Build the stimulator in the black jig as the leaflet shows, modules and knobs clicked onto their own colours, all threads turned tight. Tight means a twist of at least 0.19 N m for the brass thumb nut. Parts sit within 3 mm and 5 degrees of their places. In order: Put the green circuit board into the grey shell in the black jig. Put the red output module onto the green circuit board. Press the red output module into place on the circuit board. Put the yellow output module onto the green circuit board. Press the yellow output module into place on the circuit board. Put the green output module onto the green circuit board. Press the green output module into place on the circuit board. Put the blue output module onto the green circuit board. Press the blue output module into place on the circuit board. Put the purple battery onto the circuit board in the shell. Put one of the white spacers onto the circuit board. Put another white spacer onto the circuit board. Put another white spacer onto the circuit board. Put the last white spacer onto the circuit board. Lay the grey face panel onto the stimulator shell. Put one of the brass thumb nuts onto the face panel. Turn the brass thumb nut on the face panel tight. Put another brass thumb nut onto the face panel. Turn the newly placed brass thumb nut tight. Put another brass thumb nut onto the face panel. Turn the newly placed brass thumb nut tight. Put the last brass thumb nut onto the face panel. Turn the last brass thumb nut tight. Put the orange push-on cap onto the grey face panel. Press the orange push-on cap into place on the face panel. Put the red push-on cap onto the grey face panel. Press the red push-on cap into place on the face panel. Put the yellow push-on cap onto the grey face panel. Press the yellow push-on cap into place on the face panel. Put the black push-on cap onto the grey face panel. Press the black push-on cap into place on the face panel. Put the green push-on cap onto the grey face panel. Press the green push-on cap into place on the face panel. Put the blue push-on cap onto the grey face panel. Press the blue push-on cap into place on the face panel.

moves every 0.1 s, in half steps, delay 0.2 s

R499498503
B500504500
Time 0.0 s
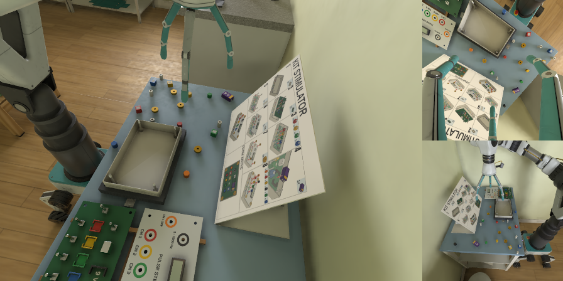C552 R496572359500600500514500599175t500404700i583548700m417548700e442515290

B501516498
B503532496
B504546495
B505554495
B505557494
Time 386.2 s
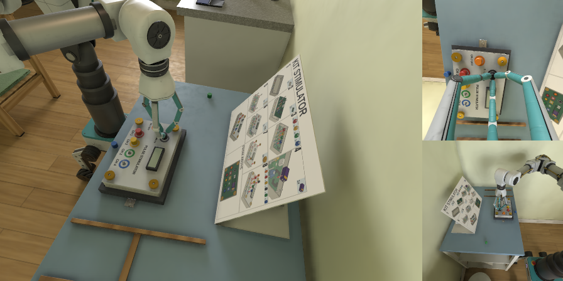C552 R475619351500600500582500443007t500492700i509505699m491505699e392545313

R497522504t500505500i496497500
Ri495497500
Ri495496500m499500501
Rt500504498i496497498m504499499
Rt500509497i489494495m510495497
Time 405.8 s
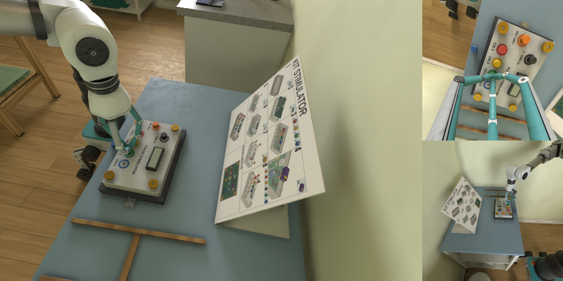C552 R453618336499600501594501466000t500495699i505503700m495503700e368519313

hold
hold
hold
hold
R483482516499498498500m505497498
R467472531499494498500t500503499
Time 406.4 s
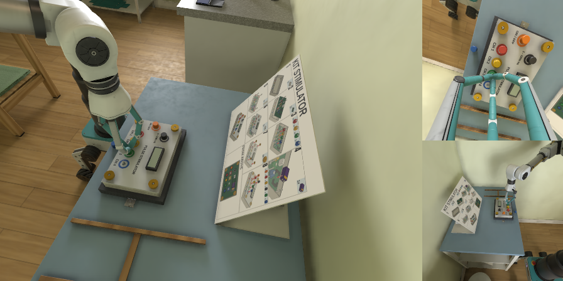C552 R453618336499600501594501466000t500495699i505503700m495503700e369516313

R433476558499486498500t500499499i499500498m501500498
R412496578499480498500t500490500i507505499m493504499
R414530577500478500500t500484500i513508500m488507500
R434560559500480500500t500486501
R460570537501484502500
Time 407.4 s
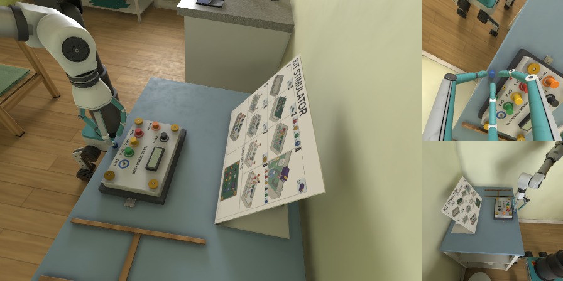C552 R436628350500600500598500483029t500479699i518511700m483510699e361517314

hold
R498512501
R496524502501500502500
R496532502
R498530501
R498522501
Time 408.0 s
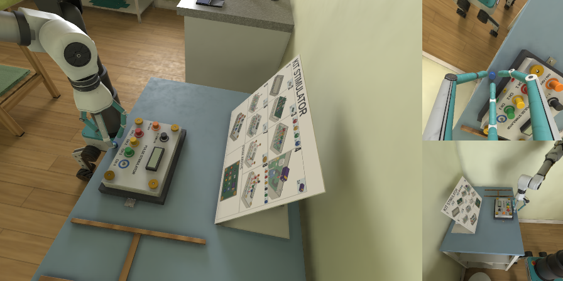C552 R436632350500600500598500483028t500480699i518511700m483510699e363517314

hold
hold
Rt500502500i498498500m502498500
Rt500505500i496497500m504497500
Ri496497500
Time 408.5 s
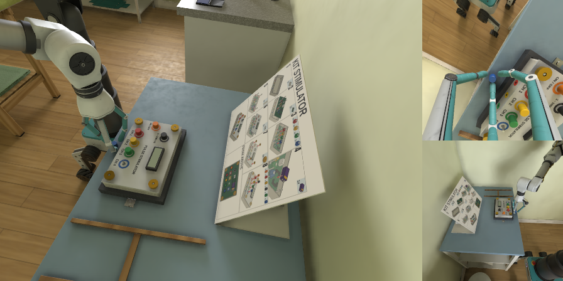C552 R436635350499600501598501483027t500480699i518510700m483510699e364518314

Rt500504500i495498500m504498500
Rt500504500i495498500m504498500
Rt500503499i495498498m505497498
Rt500508497i490494496m511494496
Rt500513495i484490493m517490493
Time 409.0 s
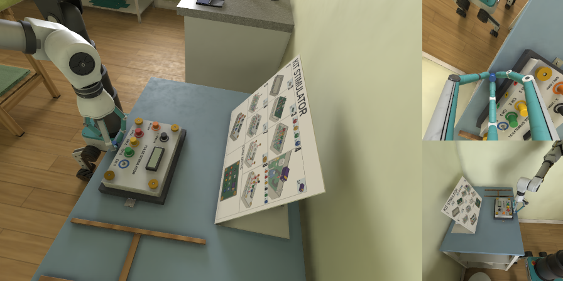C552 R436635350499600501598501483015t500486699i512507700m488507700e364518314

hold
hold
R499476503500502500500
R500452500500504500500
R510418485499510498500m516490493
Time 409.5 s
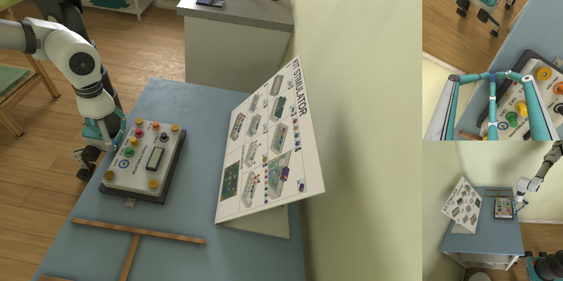C552 R436634350499600501598501482013t500487698i511506699m489507699e364518314

R521402466500514500500
R541412436498518501500
R556438414498520501500
R564468407500518500500
R559486415500514500500
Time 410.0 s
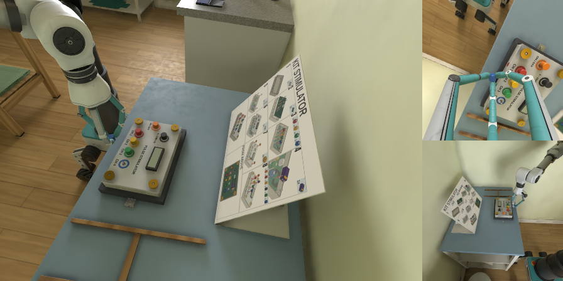C552 R442618341500600500596500473013t500487698i511506699m489507699e360515314

R543496432500510500500
R531500452
R517500473
R508500489
hold
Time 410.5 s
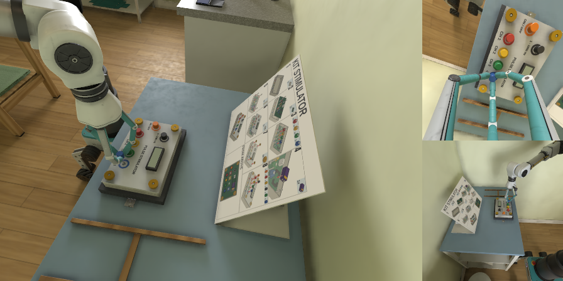C552 R451617327499600501594501466013t500487698i511506699m489507699e365515313

hold
hold
R498500501i484492493
R498502501497502499500
R498504501
R497506504
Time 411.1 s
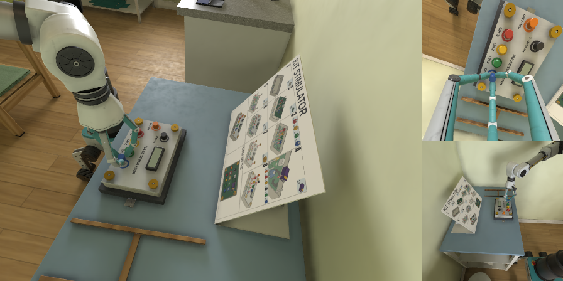C552 R451618327500600500594500466013t500487698i510506699m489506699e365516313

R499510503
R499512503
R498510501
hold
hold
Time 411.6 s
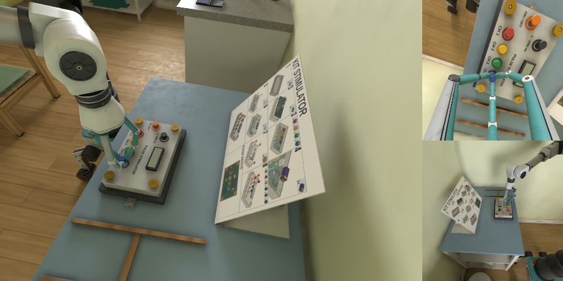C552 R451620327500600499594500465013t500487698i510506698m489506699e366516313

hold
Ri486492494m516490493
hold
R499498503t500506498i493496497m508495497
R499500503t500499500i499500500m500500501
R499502503i501500500m499500500
Rt500499500i501501500m499501500
Rt500498500i502501500m499501499
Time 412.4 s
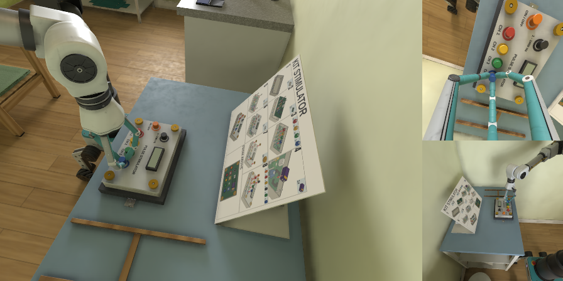C552 R451621327500600499594500465015t500486699i511507699m487507700e366516313

Rt500497500i502501500m498501500
Rt500497500i502502500m497502500
R497496504i503502500m497502500
Rt500498500i503502500m497502500
hold
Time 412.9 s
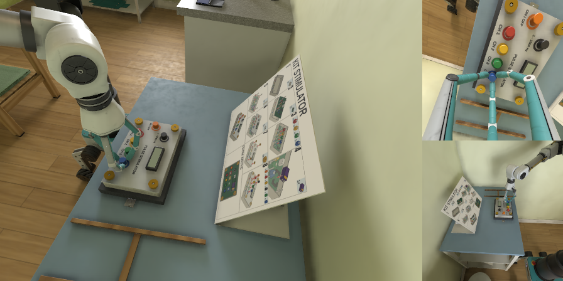C552 R451621327500600499594500465022t500482699i514509699m485509699e366516313

Ri502500500
Rt500499501
R499492503
R497486504
R497478504t500505500i497498500m504498500
R497476504
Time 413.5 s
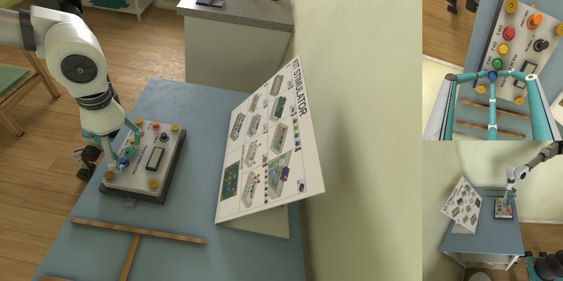C552 R451620327500600499594500465028t500480700i518510699m482510699e366516313

R499478503t500505500i497498501m504498500
Rt500505500i497499501m504498500
R499496503t500505500i496498500m504498500
R499504503t500505500i495498500m504498500
R496512502t500505500i495497500m504498500
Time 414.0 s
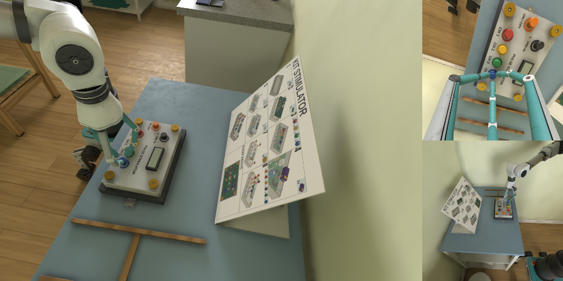C552 R451617327500600499594500465014t500488700i513507700m488507699e365516313

R496516502t500505500i495498500m504498500
R496518502t500505500i495497500m504498500
R496520502t500506500i495497500m499500500
R496524502i494497500
Rt500503499i496498498m502499499
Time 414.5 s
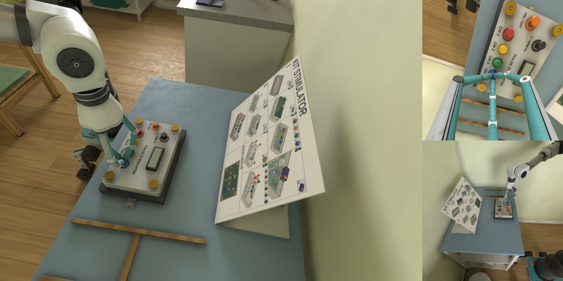C552 R451619327500600499594499465006t500493700i508505700m491505700e365516313

Rt500507497i490494496m509494497
Rt500508497i489493495m510494497
hold
Rt500510497i487492495m512493496
R496518502
R498506501t500505498i492495496m508495497
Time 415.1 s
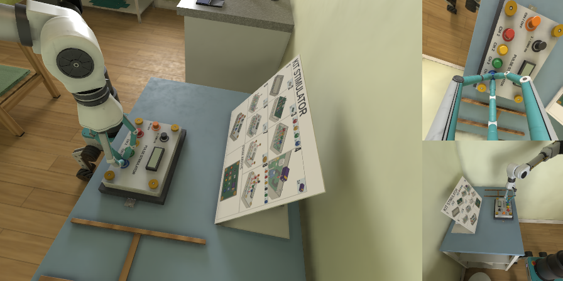C552 R451619327501600499594499465005t500493699i508505700m491505699e365516313

R498490501t500500499i497498498m504498499
R499474494t500490501i507503500m495503501
R501454481t500483500i513507500m488507500
R507438453t500479501i519511501m483510501
R513430425t500485500i514509500m486508500
R518432400i508505500
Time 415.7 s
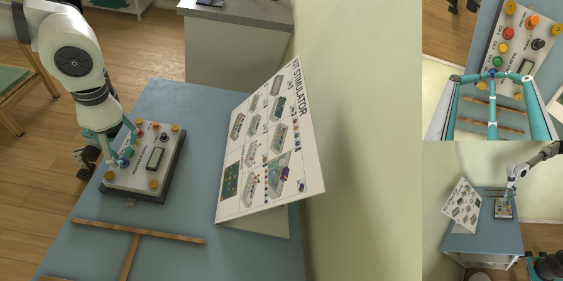C552 R451615325500600499594500465026t500480699i516509699m484510699e364515313

R519436390
R518444396
R516454410
R511466431500500500500
R508474451
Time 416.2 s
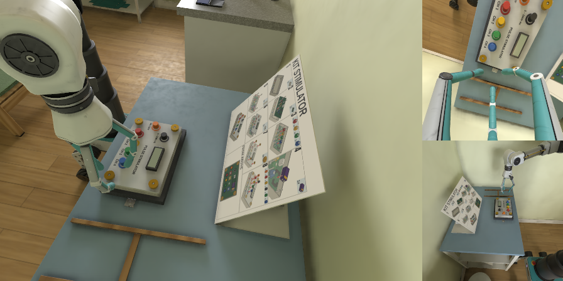C552 R455603304500600500594500465050t500469700i527516699m473516699e365514313

R504484473
hold
hold
hold
hold
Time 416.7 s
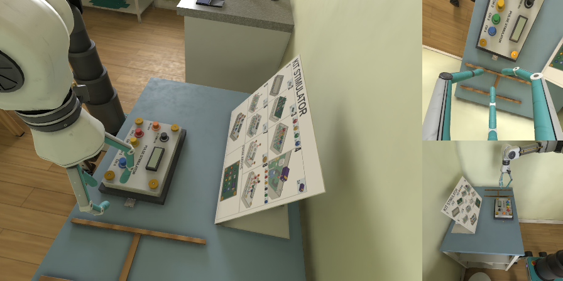C552 R457599296500600500594500465050t500469700i527516699m473516699e366514313

hold
hold
hold
hold
hold
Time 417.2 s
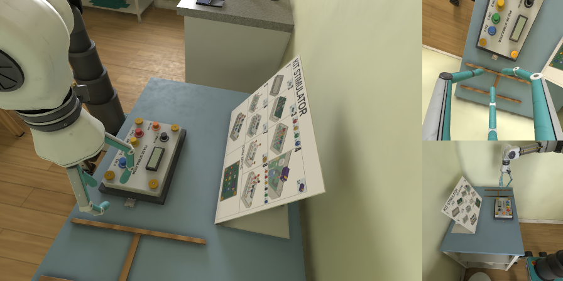C552 R457599296500600500594500465050t500469700i527516699m473516699e366514313

hold
hold
hold
hold
hold
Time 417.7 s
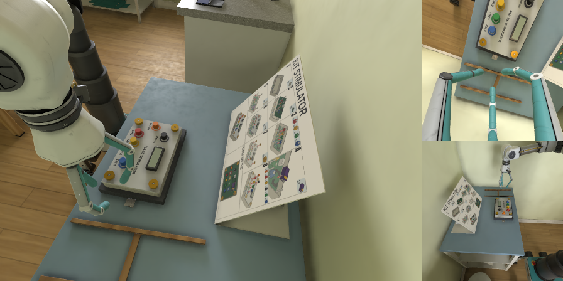C552 R457599296500600500594500465050t500469700i527516699m473516699e366514313

done
